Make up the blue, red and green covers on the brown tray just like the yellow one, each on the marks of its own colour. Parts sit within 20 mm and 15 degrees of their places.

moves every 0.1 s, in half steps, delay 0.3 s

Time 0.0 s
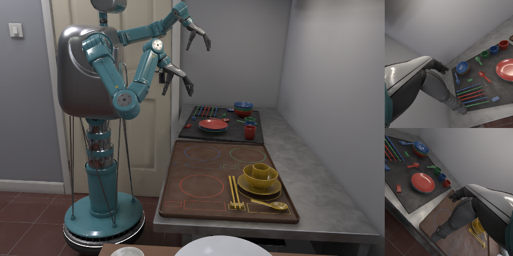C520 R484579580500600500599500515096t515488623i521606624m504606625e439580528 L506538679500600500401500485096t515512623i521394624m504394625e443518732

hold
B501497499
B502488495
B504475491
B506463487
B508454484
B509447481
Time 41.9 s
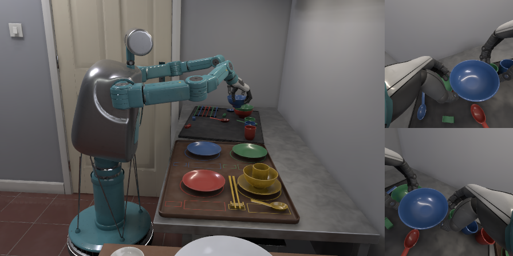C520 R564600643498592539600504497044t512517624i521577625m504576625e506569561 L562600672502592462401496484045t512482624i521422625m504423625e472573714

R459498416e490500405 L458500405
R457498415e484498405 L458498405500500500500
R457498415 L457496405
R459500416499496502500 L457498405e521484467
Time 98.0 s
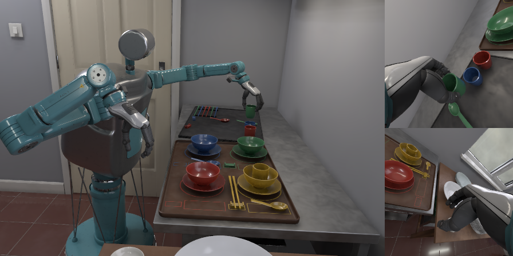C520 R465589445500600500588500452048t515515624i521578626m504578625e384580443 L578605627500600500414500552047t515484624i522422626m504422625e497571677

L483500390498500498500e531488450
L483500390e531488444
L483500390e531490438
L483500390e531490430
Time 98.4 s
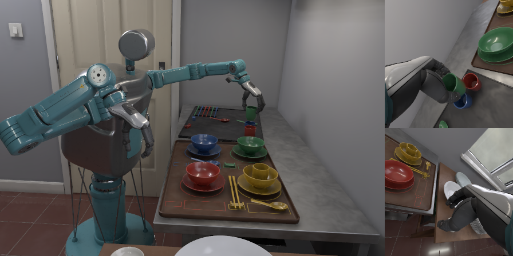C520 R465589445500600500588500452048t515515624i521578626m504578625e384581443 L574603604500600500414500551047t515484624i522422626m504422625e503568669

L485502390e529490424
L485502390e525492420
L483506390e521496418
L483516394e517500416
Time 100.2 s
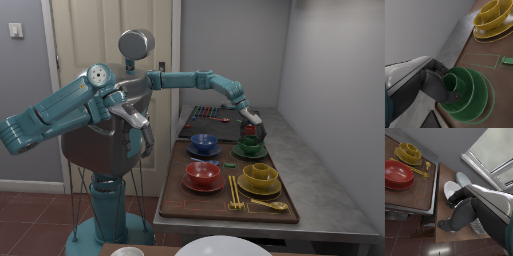C520 R465589445500600500588500452048t515515624i521578626m504578625e384580443 L567620552501600500414501551047t515484624i522422626m504422625e515572632

Lt500501500i500497500m500497500
Lt500502500i500497500m500497500
Lt500506500i500494500m500494500
hold
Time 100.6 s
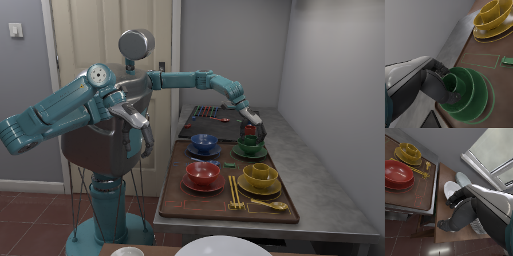C520 R465589445500600500588500452048t515515624i521578626m504578625e384580443 L567620552501600499414501551051t515486624i521421625m504421625e515572632

hold
hold
L500482500
L500452502
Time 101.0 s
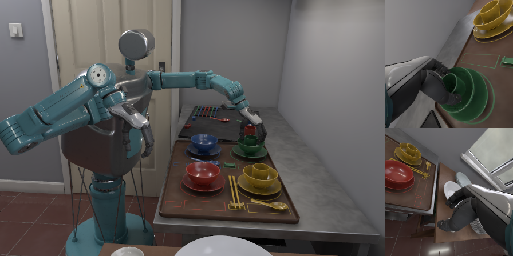C520 R465589445500600500588500452048t515515624i521578626m504578625e384580443 L567620552501600500414501551060t515491624i521415625m504415625e515572632

L504438524t500501500i500499500m500499500
L509446564
L515466596e487484578
L517482610e481492588
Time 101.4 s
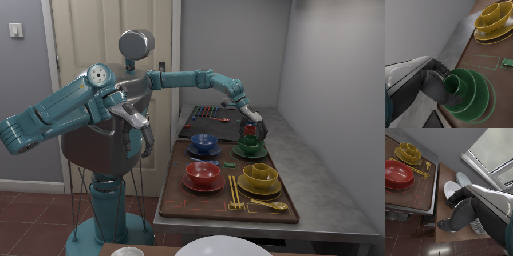C520 R465589445500600500588500452048t515515624i521578626m504578625e384580443 L567616552501600500414501552063t515492624i521414625m504414625e515570632

L517492612e477502586
L517498612e473508582
L517504612e473510572
L517508612502500502500e469512568
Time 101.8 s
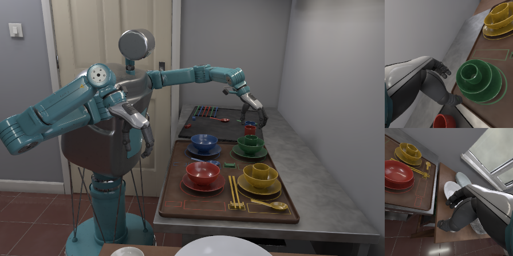C520 R465589445500600500588500452048t515515624i521578626m504578625e384581443 L569607570501600499414501551065t515493624i521413625m504413625e513567646

L517512610e469514562
L517518608e469514556
L515528592
L511536566
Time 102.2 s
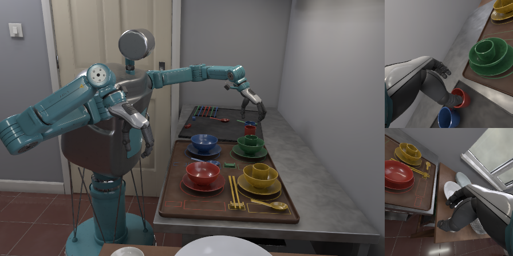C520 R465589445500600500588500452048t515515624i521578626m504578625e384580443 L573608594500600500414500552065t515493624i521413625m504413625e507569663

L506534538
L502518516
hold
hold
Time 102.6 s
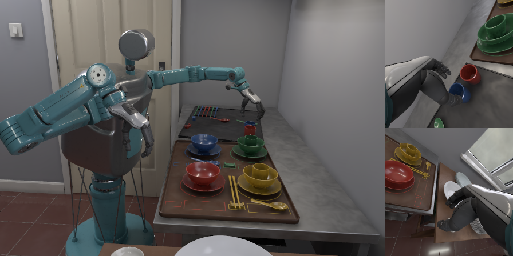C520 R465589445500600500588500452048t515515624i521578626m504578625e384581443 L576613613500600500414500552065t515493624i521413625m504413625e501573672

hold
L500522498
L500540498
L500544500
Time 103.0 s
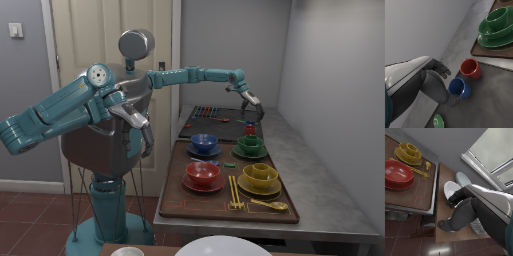C520 R465589445500600500588500452048t515515624i521578626m504578625e384581443 L576616615500600500414500552065t515493624i521413625m504413625e500574673

L500532500t500497500i500503500m500503500
L500520500t500491500i500508500m500508500
L500510500t500488500i500512500m500512500
Lt500497500i500501500m500501500
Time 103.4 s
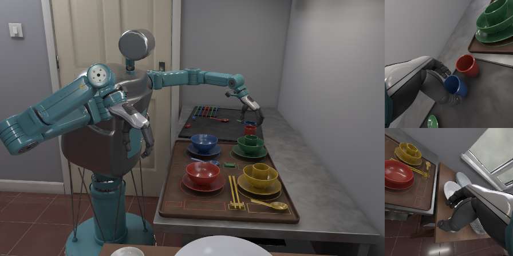C520 R465589445500600500588500452048t515515624i521578626m504578625e384581443 L576623615500600500414500551065t515493624i521413625m504413625e500576674

Lt500494500i500503500m500501500
Lt501489499i499505499m500501499
Lt501488498i499507499m500504499
Lt501487498i499509499m500506499
L500498500i500510499
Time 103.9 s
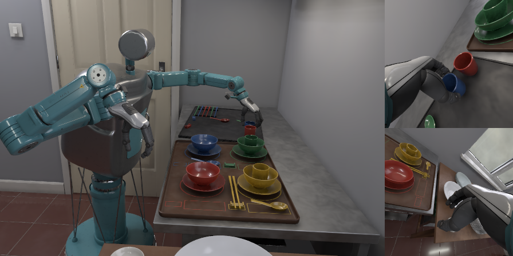C520 R465589445500600500588500452048t515515624i521578626m504578625e384581443 L576625615500600500414500552051t515486624i521420626m504420625e500577674

L500494500t500488498
L500484500
L500464500t500487498
L500448500
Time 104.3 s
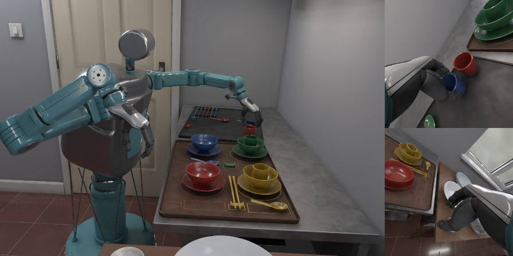C520 R465589445500600500588500452048t515515624i521578626m504578625e384581443 L576625615500600500414500552047t516483624i521422625m504421625e500577674

L500460498
L500484498
hold
hold
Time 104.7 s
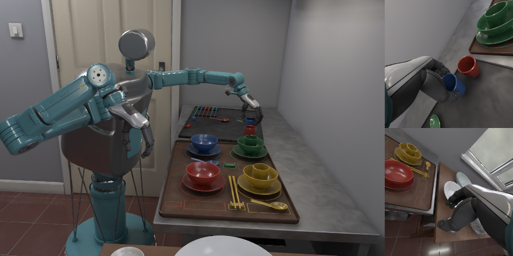C520 R465589445500600500588500452048t515515624i521578626m504578625e384581443 L576618615500600500414500552047t515484624i521422625m504421625e500575674

hold
L500470500e500480498
L496442496
L476434476
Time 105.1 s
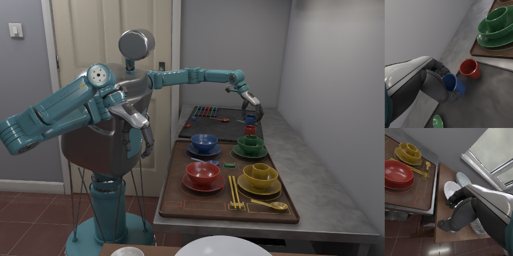C520 R465589445500600500588500452048t515515624i521578626m504578625e384581443 L576616614500600500414500552047t515484624i521422625m504421625e500574673

L453448452
L437468437
L429484429
L427496425
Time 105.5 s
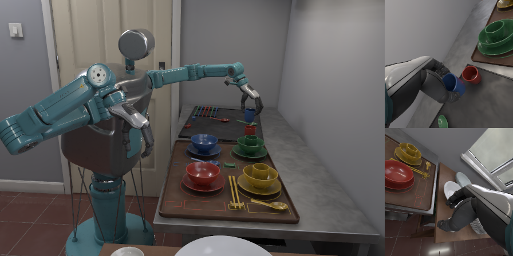C520 R465589445500600500588500452048t515515624i521578626m504578625e384580443 L573606611500600500414500551047t515484624i521422625m504421625e500570673

L427498425e512484480
L427500425e514482476
L425500425e518486470
L425500425e520484464
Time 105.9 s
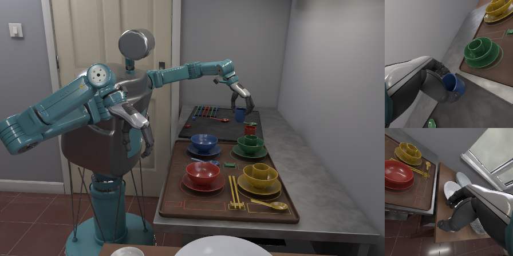C520 R465589445500600500588500452048t515515624i521578626m504578625e384580443 L558603596500600500414500551047t515484624i521422625m504421625e501567671

L427500425
L427500425
L427502425
L427504425
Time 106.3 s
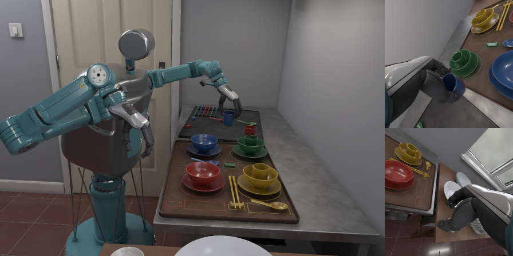C520 R465589445500600500588500452048t515515624i521578626m504578625e384580443 L542603580500600500414500551047t515484624i521422625m504421625e504564665

L427508427e521482426
L429520429e519488424
L437536437e517502426
L464554460e513520452
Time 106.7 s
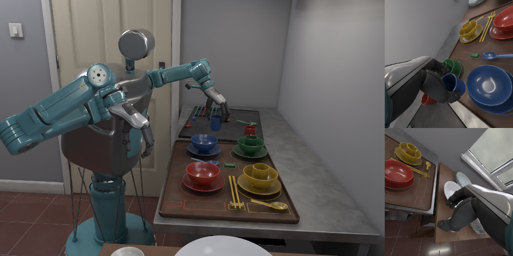C520 R465589445500600500588500452048t515515624i521578626m504578625e384580443 L527603564500600500414500551047t515484624i521422625m504421625e510561652

L486566486e510532482
L498560500
L500544502
L500522500
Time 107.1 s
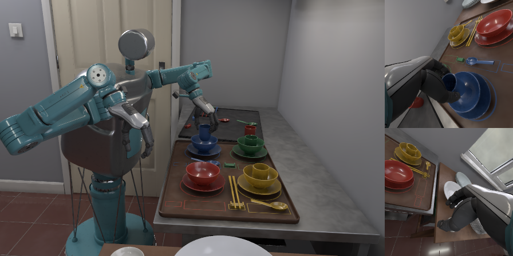C520 R465589444500600500588500452048t515515624i521578626m504578625e384580443 L516612553500600500414500551047t515484624i521422625m504421625e513561638

L500506500
hold
hold
L500500500500500498500t500493500i500504500m500502500
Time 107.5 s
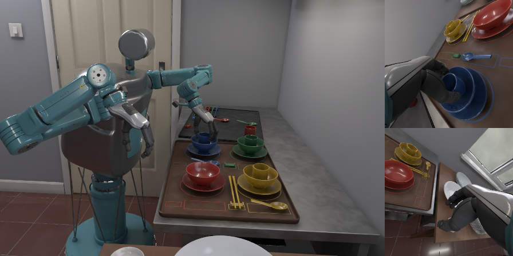C520 R465589445500600500588500452048t515515624i521578626m504578625e384580443 L516620553500600500414500551047t515484624i521422625m504421625e514566637

Lt500499500i500501500m500501500
L500500500t500501500i500499500m500499500
Lt500501500i500498500m500498500
Lt500502500i500498500m500497500
Lt500503500i500497500m500497500
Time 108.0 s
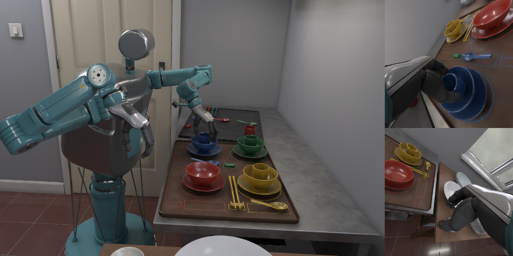C520 R465589445500600500588500452048t515515624i521578626m504578625e384580443 L516620553501600500414501551049t515485625i522422626m504421625e514566637

Lt500506500i500494500m500495500
hold
Lt500504500
hold
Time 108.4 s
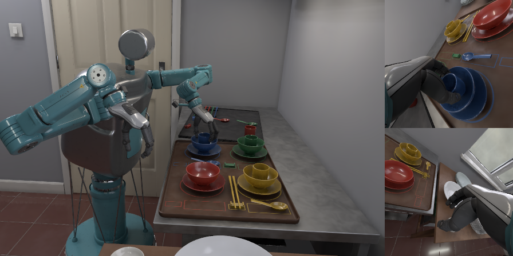C520 R465589445500600500588500452048t515515624i521578626m504578625e384580443 L516620553501600500414501552054t515487624i522419626m504417625e514566637

L500484500
L500456500
L506440520500506500500t500495500i499504500m501505500
L517444554500514500500
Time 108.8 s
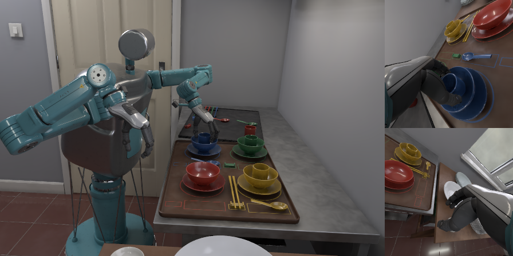C520 R465589445500600500588500452048t515515624i521578626m504578625e384580443 L516620553501600500414501551063t515492625i522414626m504414625e514566637

L525460584500520500500i500504500m500505500e469490610
L529480600500522502500t500499500i500501500m500501500e457506624
L531492604500522502500t500495500i500503500m500502500e447518623
L531498604500522500500t500499500i500501500m500501500e439526615
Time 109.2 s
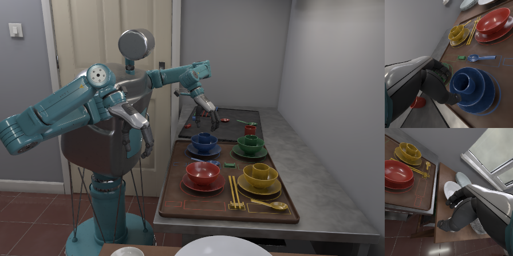C520 R465589444500600500588500452048t515515624i521578626m504578625e384580443 L518609561501600500418501557055t515488625i521417626m504418625e512562644

L531500604500522500500t500495499i500504499m500503499e433526601
L531500606502522500500t500501500i500501500m500501500e429522589
L531500606502522500500m500499500
L531500604500522500500m500499500
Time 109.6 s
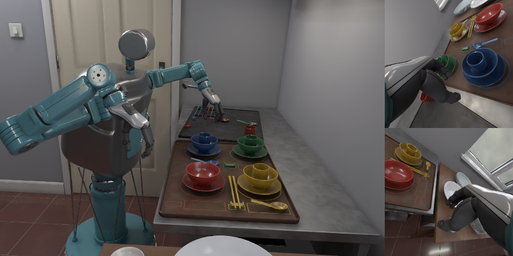C520 R465589445500600500588500452048t515515624i521578626m504578625e384581443 L525607583501600499428501570051t515485625i521420626m504420625e501565670

L533502604500522500500
L533502604502524500500
L531502606502524500500
L531502606502522500500
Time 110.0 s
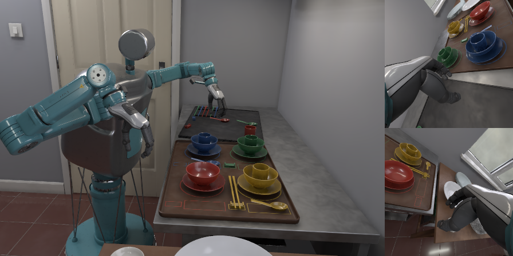C520 R465589445500600500588500452048t515515624i521578626m504578625e384580443 L531607605500600499440501580050t515486625i521420626m504420625e486570687

L531504604502522498500
L531508602502522498500
L531516604502522500500
L531522602500524500500
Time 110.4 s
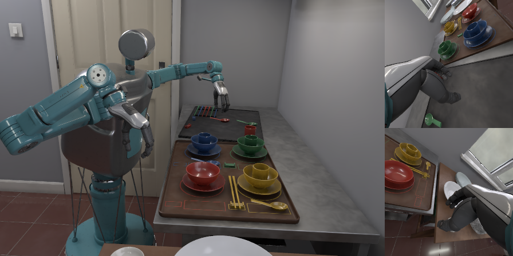C520 R465589445500600500588500452048t515515624i521578626m504578625e384580443 L538607627500600499454501589050t515486625i521420626m504420625e476573694

L529534594500524500500e508500496
L525550584502522500500
L521558564502518498500
L512564538502516500500
